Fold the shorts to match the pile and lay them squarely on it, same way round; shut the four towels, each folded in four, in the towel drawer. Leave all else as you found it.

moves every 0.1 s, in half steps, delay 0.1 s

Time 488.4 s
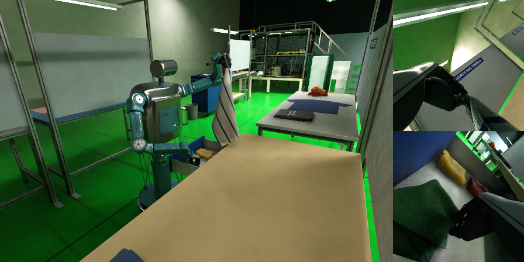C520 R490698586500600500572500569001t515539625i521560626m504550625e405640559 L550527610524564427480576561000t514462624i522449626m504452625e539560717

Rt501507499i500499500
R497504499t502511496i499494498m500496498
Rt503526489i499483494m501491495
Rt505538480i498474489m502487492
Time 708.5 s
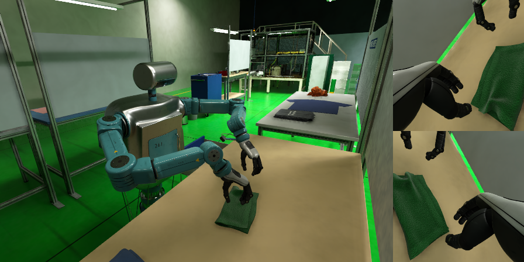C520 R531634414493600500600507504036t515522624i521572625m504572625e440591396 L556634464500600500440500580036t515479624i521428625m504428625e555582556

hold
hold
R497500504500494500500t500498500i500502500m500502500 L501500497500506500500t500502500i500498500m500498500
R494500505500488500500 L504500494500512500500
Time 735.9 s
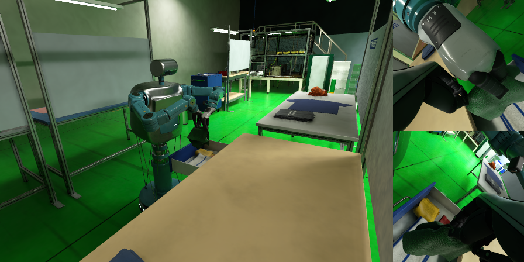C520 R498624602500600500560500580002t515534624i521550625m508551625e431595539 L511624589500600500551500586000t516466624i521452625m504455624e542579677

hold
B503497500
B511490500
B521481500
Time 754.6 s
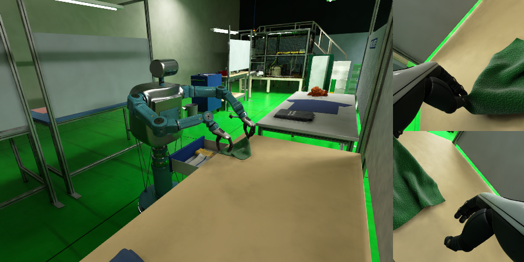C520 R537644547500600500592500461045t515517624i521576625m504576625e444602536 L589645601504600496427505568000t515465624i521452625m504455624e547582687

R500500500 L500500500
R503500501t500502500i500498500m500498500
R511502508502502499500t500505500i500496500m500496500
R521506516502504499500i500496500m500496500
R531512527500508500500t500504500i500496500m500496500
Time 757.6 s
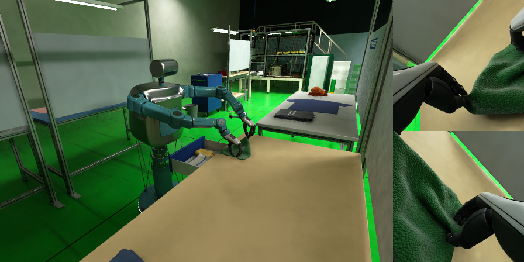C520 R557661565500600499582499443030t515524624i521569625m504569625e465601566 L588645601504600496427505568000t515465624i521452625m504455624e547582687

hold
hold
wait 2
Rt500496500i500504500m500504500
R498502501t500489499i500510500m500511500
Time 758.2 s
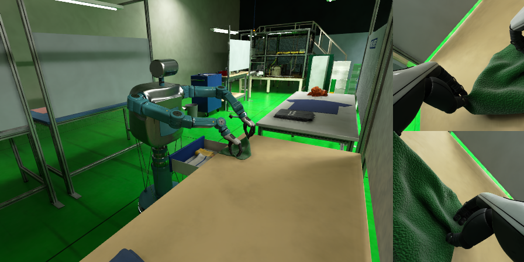C520 R557661565500600500582500442030t515524624i521569625m504569625e465601566 L588645601504600496427505568000t515465624i521452625m504455624e547582687

Rt500482499i500514500m500519500
R500502500t500476499i500516500m500520500
Rt500473498i500517500m500523499
R500502500t500473496i500518500m500524498
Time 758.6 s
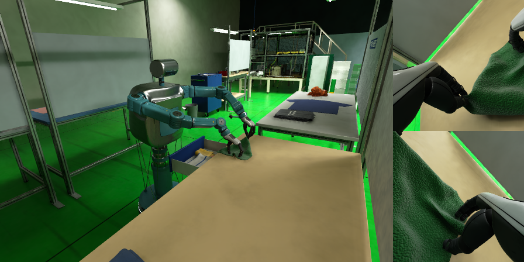C520 R557661565500600500582500442063t515507624i521584625m504587625e465601566 L588645601504600496427505568000t515465624i521452625m504455624e547582687

Rt500483497i500515499m500520497
R499502498t500500501i500510499
R500502500t500509503i500505499m500499501
R500502500m500491503
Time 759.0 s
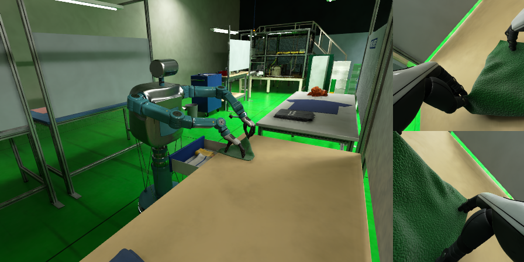C520 R557662565500600500582500442096t515483621i521604625m504612622e465601565 L588645601504600496427505568000t515465624i521452625m504455624e547582687

R500502500t500511503i500493502m500492503
Rt500516503i500487503m500493502
R500504500t500524503i500482503m500491501
hold
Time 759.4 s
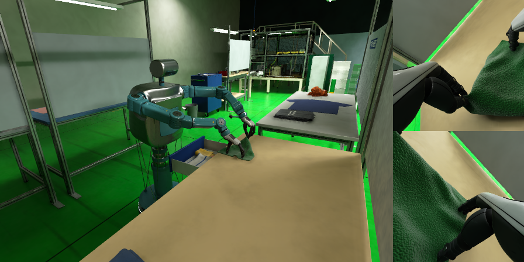C520 R557662565500600500582499442092t515496625i521600626m504605625e465601566 L588645601504600496427505568000t515465624i521452625m504455624e547582687

Rt501510500i500494500m500496500
R499506498t501501499i500500499
Rt501496499i500502499m500501500
R499504498m500499500
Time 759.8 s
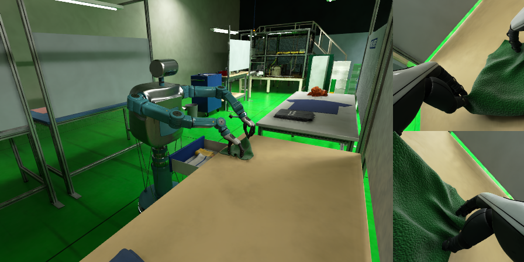C520 R557661565500600500582500443069t515509626i521589627m504598626e465601566 L588645601504600496427505568000t515465624i521452625m504455624e547582687

Rt500496499
R500502500t500496499i500501499
Rt500496499
R500504500m500499500
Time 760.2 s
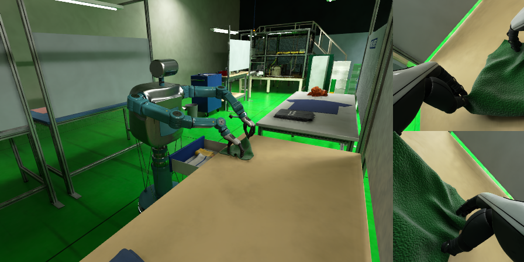C520 R557661565500600500582500442074t515505625i521591626m504597626e465601566 L588645601504600496427505568000t515465624i521452625m504455624e547582687

Rt500499500m500498500
hold
hold
hold
hold
Rt500499500
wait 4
R500500500t500503500i500498500m500498500
Rt501515500i500490501m500494500
R500498500t502529497i499481499m500489499
R500494500t503539492i499474497m500485499
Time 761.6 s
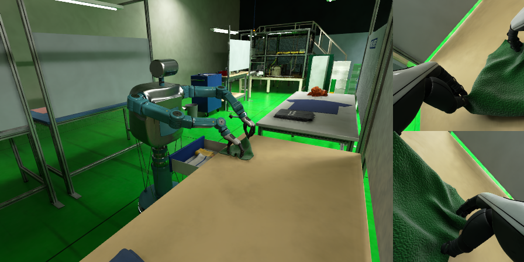C520 R557661565500600500582500442069t515507625i521588626m504594625e465601566 L588645601504600496427505568000t515465624i521452625m504455624e547582687

R502492499t503535489i499474494m500482498
R504492498t502526489i500478493m500481497
R504494498t501515494i500484495m500484497
R504496496t501510497i500486497m500491499
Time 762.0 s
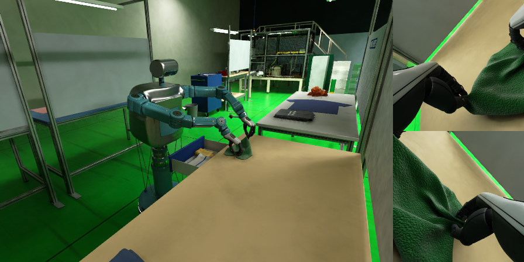C520 R557660564500600500582500442011t517543618i520564623m504573623e465600565 L588645601504600496427505568000t515465624i521452625m504455624e547582687

R506498495t500504500i500490498m500497501
R507500496t499500502i500493499m500500502
R507500496t499498502i500494499
R506500495t499497502i500496500
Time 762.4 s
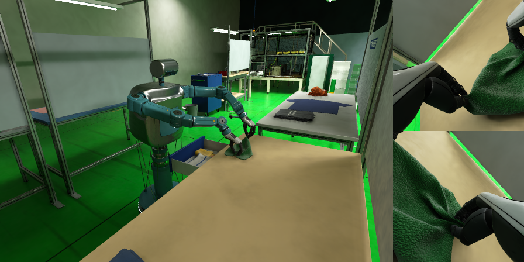C520 R558659564500600500582500442009t517541621i521563624m504566624e466599567 L588645601504600496427505568000t515465624i521452625m504455624e547582687

R505502497t499498501
R504502498t499498501i500498500
R502504499t500498501i500499500m500500501
Rt500498501
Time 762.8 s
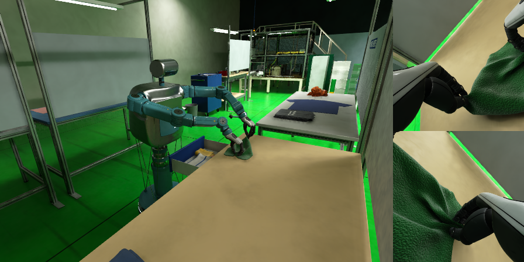C520 R559660563500600500582500442013t515536623i521561625m504566624e467599570 L589645601504600496427505568000t515465624i521452625m504455624e547582687

hold
R500502500
hold
hold
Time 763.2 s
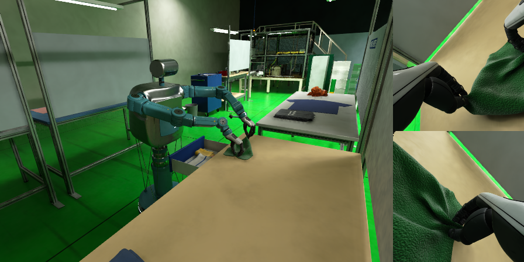C520 R559660563500600500582500442015t515534624i521561625m504566625e467599570 L588645601504600496427505568000t515465624i521452625m504455624e547582687

hold
R500502500503500501500t500499500
R500506500
R500508500
R500510500
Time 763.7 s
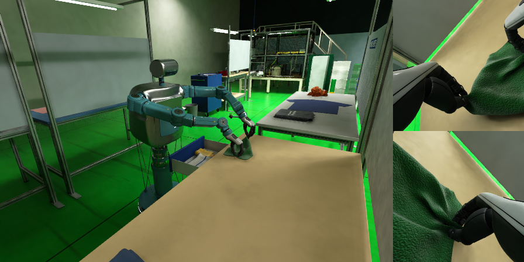C520 R559661563500600501582501442016t515533624i521561625m504566625e467599571 L588645601504600496427505568000t515465624i521452625m504455624e547582687

R500510500i500501501
R500510500
R500500500
hold
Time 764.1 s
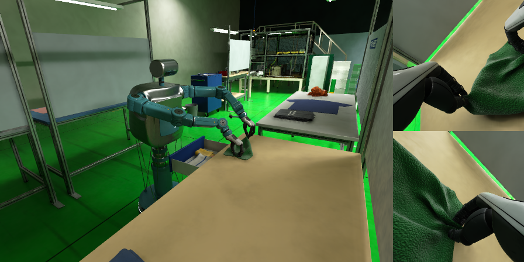C520 R560661563500600501582500442016t515532624i521560625m504566625e468599572 L588645601504600496427505568000t515465624i521452625m504455624e547582687

Ri500501500
hold
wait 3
R500504500
R500506500
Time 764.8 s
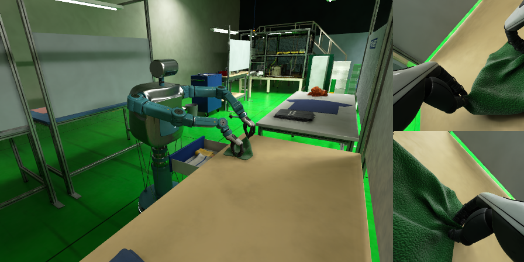C520 R560661563500600501582501442016t515532624i521560625m504566625e468599571 L588645601504600496427505568000t515465624i521452625m504455624e547582687

hold
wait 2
Rt501507498i500497499m500498499
R500506500t502519494i499489496m500494498
Rt504530487i499481492m500490496
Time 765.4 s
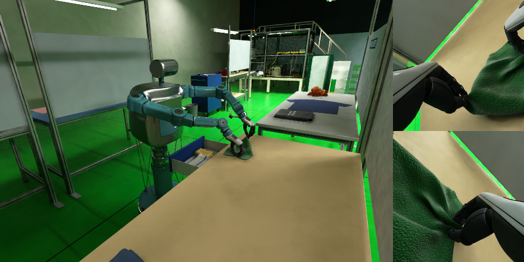C520 R560661563500600501582500442015t515533624i521560625m504566625e468599572 L588645601504600496427505568000t515465624i521452625m504455624e547582687

R498506501t505533483i499478490m500489496
R497506499
Ri499478490
Rt506530484i501477490m501492497
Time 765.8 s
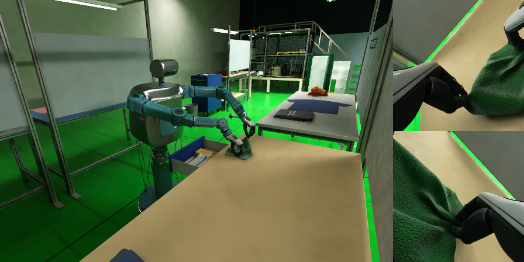C520 R560662563500600501582500443005t514540622i519559624m504560623e468599572 L588645601504600496427505568000t515465624i521452625m504455624e547582687

R497508499i499477490
Rt504531484i497477490m500491497
R499506498
Rt505532483i499476489
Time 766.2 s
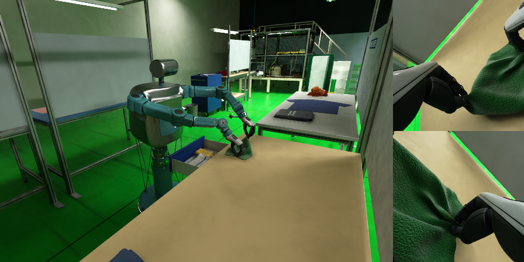C520 R560662563500600501582500443004t515540622i520558624m504559623e468599572 L588645601504600496427505568000t515465624i521452625m504455624e547582687

Rm501491496
Rt505533483i498476489
hold
R498506501m500491496
Rm500490496
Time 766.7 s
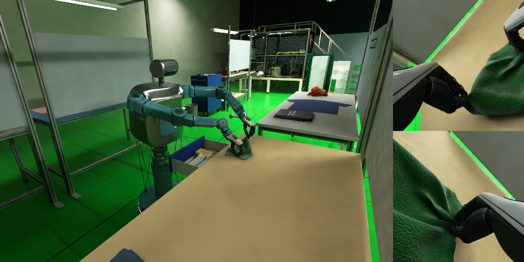C520 R560661563500600501582500442004t515539623i521558625m505559624e468599572 L588645601504600496427505568000t515465624i521452625m504455624e547582687

Rt505534482i499475488
hold
R497506499i499475488
hold
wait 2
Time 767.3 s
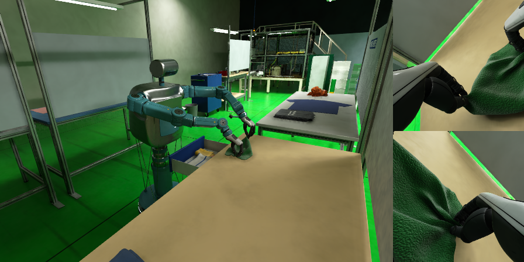C520 R560661563500600501582500442004t515540623i521558625m504558624e468599572 L588645601504600496427505568000t515465624i521452625m504455624e547582687

Rt504531485i499478491m500493497
R499506498498498501500t501506499i500499501m500510502
R498506496t500469504i501532503m500533504
Rt501454501i501545500m500545501
R500508496t502449496i501547494m500539498
Rt502458490i500534490m501527495
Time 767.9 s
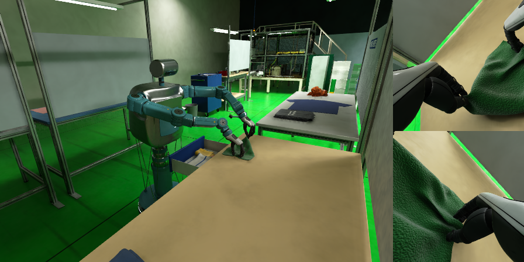C520 R560661563500600500582499443054t514516628i521584629m504587628e467599571 L588645601504600496427505568000t515465624i521452625m504455624e547582687

Rt501472489i500516494m501516495
R500504500t501483493i500499501
R502502499t499505502i500492504m500504499
R504500498t499513506m500499501
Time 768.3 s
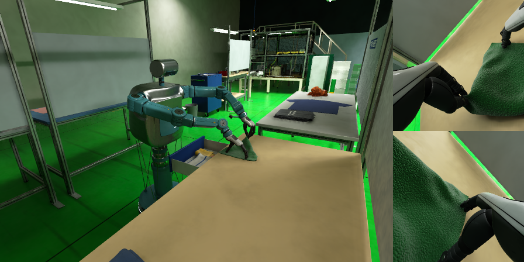C520 R560662562500600500582500443096t516474617i521614621m505615622e468599572 L588645601504600496427505568000t515465624i521452625m504455624e547582687

Rt499512505i500495502m500497501
Ri500497502m499495502
R501502497t500504501i500498501m499495502
R501504497m499494502
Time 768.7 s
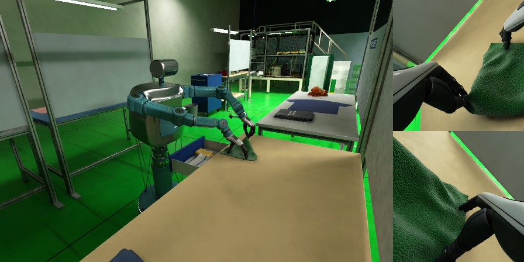C520 R560662562500600500582500443096t515486622i521606624m505613623e468599574 L588645601504600496427505568000t515465624i521452625m504455624e547582687

Rt500502501
R502504499499500498500m500495501
R500504500496500497500m500495501
R498502501496500497500m500495501
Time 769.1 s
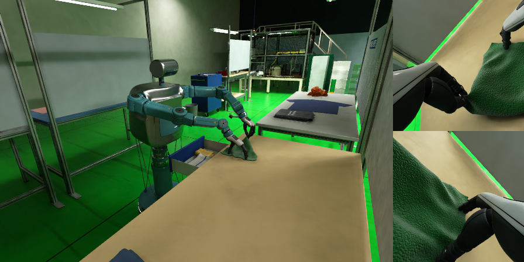C520 R561662562501600499582499443096t515487623i521605625m504609625e469598575 L588645601504600496427505568000t515465624i521452625m504455624e547582687

R496504500498500496500i500501500
R495504503498500496500
R493504504t500502500
R492504506499500498500t500501500m500501500
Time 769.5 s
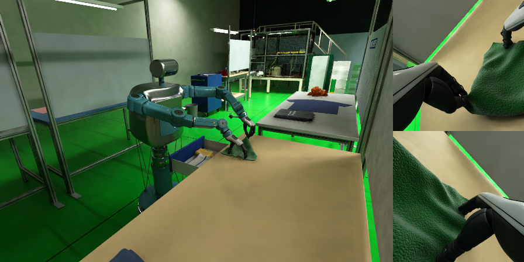C520 R560662562503600497582496443096t515488623i521605625m504605626e467600570 L588645601504600496427505568000t515465624i521452625m504455624e547582687

R490504507m500502500
R488504508
R488504508t500499500
R489504510
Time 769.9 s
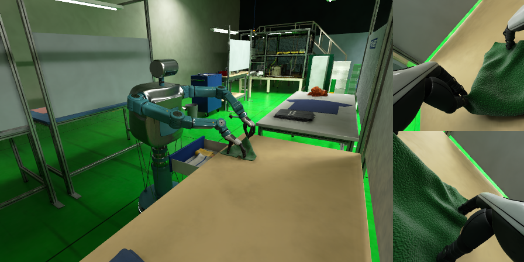C520 R558662563504600497582496443096t515490623i521604625m504606626e465601566 L588645601504600496427505568000t515465624i521452625m504455624e547582687

R488504508
R487504509
R487504509t501500499
R488504508
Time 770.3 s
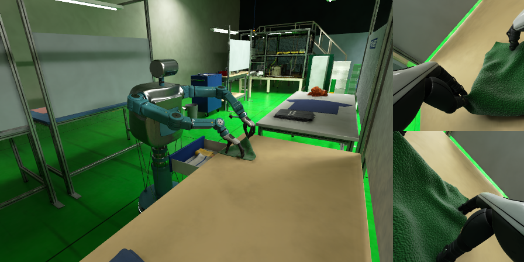C520 R556662565504600497582495443096t515489623i521604625m504606626e463603563 L588645601504600496427505568000t515465624i521452625m504455624e547582687

R491504509
R492504506t501500500
R494504505t501502501
R496502504t501503501
